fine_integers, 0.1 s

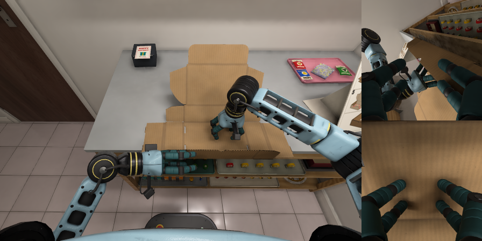R 437 -164 817, 1 0 -100, 1 100 0, 44, tips 19 -30 131, 19 30 131, -19 30 131, -19 -31 131. L 298 -15 894, 21 -92 -33, 44 39 -81, 45, tips 19 31 131, 19 -31 131, -19 -30 131, -19 33 131. Base. Head 1 55. Camera 121 1 1343, 58 1 -81, 1 -100 0
43703,-16414,81726,113,31320,39,4432,1856,-3027,13060,1857,3026,13076,-1857,3002,13109,-1857,-3076,13091,29761,-1538,89355,3598,22289,-14908,4509,1883,3078,13064,1857,-3051,13055,-1857,-3046,13102,-1857,3273,13116,0,0,0,99,9538

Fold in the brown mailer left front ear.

43571,-16560,80703,55,31362,3,5271,1858,-3411,13159,1857,3522,13202,-1857,3028,13179,-1857,-3022,13123,29936,2089,89585,8476,20936,-13203,4564,1885,3083,13031,1857,-3141,13020,-1857,-3018,13055,-1857,3473,13116,-5,-2,-1,94,9537
